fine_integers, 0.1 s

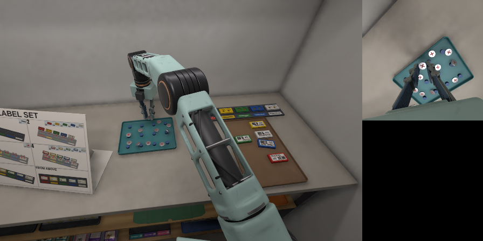R 598 366 65, 0 0 -100, -18 -98 0, 23. Base. Camera 1 144 638, 71 7 -70, 10 -99 0
59826,36614,6527,-31272,2853,-58,2269,0,0,0

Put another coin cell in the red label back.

61246,32383,8034,-30989,5062,-66,1706,5,-9,-1
